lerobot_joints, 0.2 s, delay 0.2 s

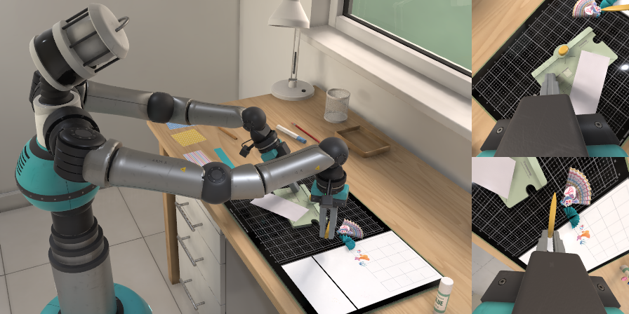R joints 75 36 -51 40 59 -97 -48, 541 -365 801, 4 0 -100, 72 -69 3, 10. L joints 71 -4 -67 49 57 -61 3, 584 -139 781, 39 -39 -83, -70 -71 0, 0. Torso joints 106. Camera -118 -1241 1662, 36 77 -52, 91 -42 1
{"right_j1.pos": 75.1, "right_j2.pos": 35.8, "right_j3.pos": -51.2, "right_j4.pos": 40.4, "right_j5.pos": 59.1, "right_j6.pos": -96.6, "right_j7.pos": -48.4, "right_grip.pos": 12, "left_j1.pos": 70.6, "left_j2.pos": -4.2, "left_j3.pos": -66.5, "left_j4.pos": 48.9, "left_j5.pos": 57.3, "left_j6.pos": -61.2, "left_j7.pos": 3.4, "left_grip.pos": 0, "t1.pos": 105.7}

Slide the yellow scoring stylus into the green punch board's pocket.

{"right_j1.pos": 75.8, "right_j2.pos": 32.4, "right_j3.pos": -53.6, "right_j4.pos": 33.4, "right_j5.pos": 59.8, "right_j6.pos": -92.3, "right_j7.pos": -83.4, "right_grip.pos": 9, "left_j1.pos": 70.2, "left_j2.pos": -4.8, "left_j3.pos": -66.7, "left_j4.pos": 47.3, "left_j5.pos": 57.5, "left_j6.pos": -60.9, "left_j7.pos": 2.6, "left_grip.pos": 0, "t1.pos": 105.5}
